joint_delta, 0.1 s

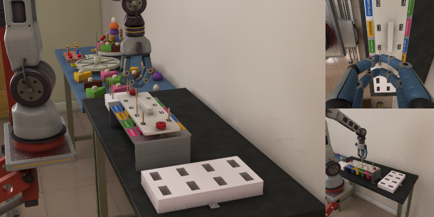R joints 13 -7 132 -1 55 -13, 593 -75 240, 1 -1 -100, 100 0 1, 0, tips 18 -5 146, 18 6 146, -18 4 145, -18 -5 145. Torso joints 413. Camera 223 -1509 698, 28 89 -35, 95 -31 -1

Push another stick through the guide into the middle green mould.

R496504514493475509500t500522487i500468479m500469479r500530480
